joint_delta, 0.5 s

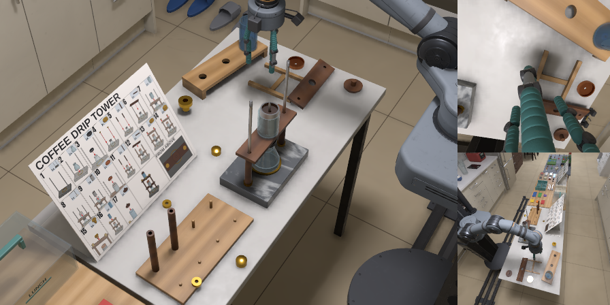R joints 40 -44 54 66 -19 71 -77, 649 -73 144, -1 0 -100, 87 -49 -1, 72. Torso joints 770. Base. Camera -74 1192 1369, 37 -55 -74, -83 -56 0

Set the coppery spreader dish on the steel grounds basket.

R557566573475518441449500 B500500500
